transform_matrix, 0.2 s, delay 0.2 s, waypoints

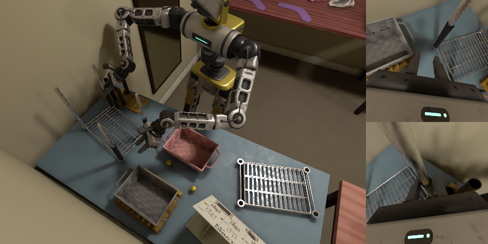R 533 -338 149, 73 -33 -60, -41 -91 0, 34. L 627 87 158, 62 -31 -72, -45 -89 0, 33. Base. Camera 791 542 986, -40 -40 -82, -69 73 -2
right matrix: 0.547 -0.412 0.729 0.533 -0.243 -0.911 -0.332 -0.338 0.801 0.005 -0.599 0.149; gripper: 0.034
left matrix: 0.643 -0.450 0.620 0.627 -0.324 -0.893 -0.313 0.087 0.694 0.000 -0.720 0.158; gripper: 0.033
base: 0.000 0.000 0.000

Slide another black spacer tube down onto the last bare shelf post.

right matrix: 0.547 -0.412 0.728 0.512 -0.243 -0.911 -0.333 -0.328 0.801 0.005 -0.599 0.162
left matrix: 0.635 -0.452 0.626 0.627 -0.319 -0.892 -0.321 0.087 0.704 0.004 -0.711 0.158; gripper: 0.034
base: 0.000 0.000 -0.001
